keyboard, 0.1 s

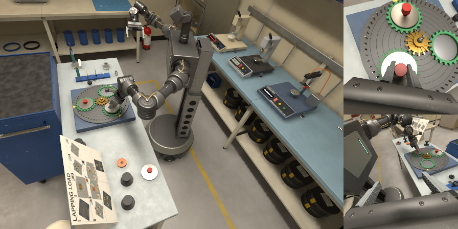R -177 764 1433, 17 48 -86, -97 -4 -22, 110. L -278 996 906, -49 87 10, 21 1 98, 29. Base. Camera 1093, 11 75 65, 99 -14 0

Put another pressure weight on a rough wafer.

L> f3 x28
